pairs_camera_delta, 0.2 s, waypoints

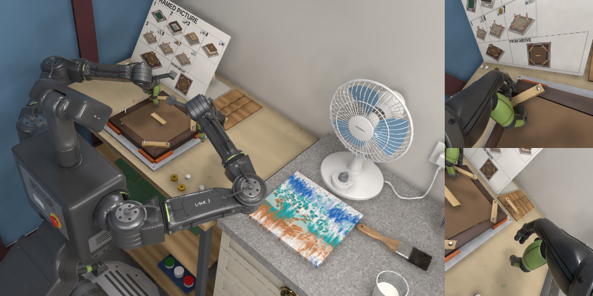R -54 -47 1578, -8 71 70, 41 -62 67, 33, tips 15 23 124, 23 71 125, 6 71 125, -10 40 66, -21 39 60. L -244 -186 1811, 9 70 71, 5 71 -70, 18, tips 17 -24 107, 17 -70 108, 6 -44 69, -10 -40 61, -21 -39 55. Base. Camera 1191, 8 -71 -70

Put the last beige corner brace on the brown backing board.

R: position x=+0 y=+0 z=+0 grip=+1 thumb thumb_x=+0 thumb_y=-1 thumb_z=+0 index index_x=+0 index_y=+1 index_z=+0 middle middle_x=+0 middle_y=+1 middle_z=+0 ring ring_x=+0 ring_y=+0 ring_z=+0 little little_x=-1 little_y=+0 little_z=+0 | L: position x=+8 y=-13 z=-14 rotation rx=-0.1 ry=+0.6 rz=+1.5 grip=-1 thumb thumb_x=+0 thumb_y=+0 thumb_z=+0 index index_x=+0 index_y=+0 index_z=+0 middle middle_x=+0 middle_y=+1 middle_z=+5 ring ring_x=+0 ring_y=+0 ring_z=+2 little little_x=+0 little_y=+0 little_z=+2 | base forward=+0 left=+0 turn_left=+0.0
